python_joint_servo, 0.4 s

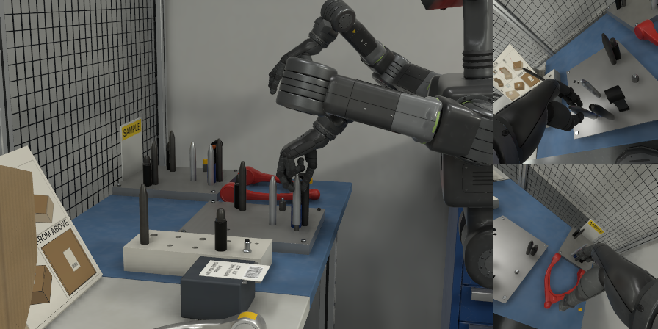R joints 102 60 -60 114 -101 100 -131, 453 -275 315, 0 0 -100, 100 -1 0, 96, tips 15 -12 123, 21 106 124, 4 106 125, -13 107 122, -28 104 102. L joints 111 15 -101 121 66 -92 117, 400 -1 133, 0 0 -100, -99 -17 0, 10, tips 15 -34 124, 24 -58 125, 7 -59 126, -10 -42 56, -22 -42 51. Torso joints 253. Base. Camera 157 1599 562, 21 -95 -23, -98 -22 0
right.servo_j([1.786, 1.053, -1.040, 1.984, -1.765, 1.743, -2.285])
right.gripper.move(0.096)
right.move_thumb(0.015, -0.012, 0.123)
right.move_index(0.021, 0.106, 0.124)
right.move_middle(0.004, 0.106, 0.125)
right.move_ring(-0.013, 0.107, 0.122)
right.move_little(-0.028, 0.104, 0.102)
left.servo_j([1.929, 0.262, -1.765, 2.115, 1.157, -1.613, 2.036])
left.gripper.move(0.010)
left.move_thumb(0.015, -0.034, 0.124)
left.move_index(0.024, -0.058, 0.125)
left.move_middle(0.007, -0.059, 0.126)
left.move_ring(-0.010, -0.042, 0.056)
left.move_little(-0.022, -0.042, 0.051)
torso.move(0.253)
base.move(0.000, 0.000, 0.000)

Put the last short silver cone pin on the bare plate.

left.servo_j([1.898, 0.260, -1.791, 2.126, 1.109, -1.604, 2.066])
left.gripper.move(0.000)
left.move_thumb(0.016, -0.048, 0.119)
left.move_index(0.023, -0.051, 0.123)
left.move_middle(0.006, -0.051, 0.121)
left.move_ring(-0.011, -0.043, 0.056)
